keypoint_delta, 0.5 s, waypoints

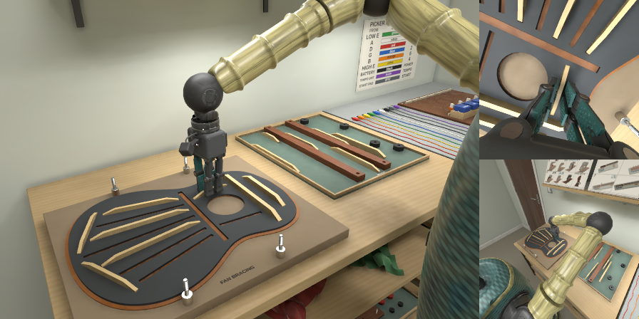R -83 450 767, 0 100 0, -64 0 77, 16. Base. Camera 501, -1 45 90, 100 2 0

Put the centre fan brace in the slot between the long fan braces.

R504479503499501502500501503 B500500500
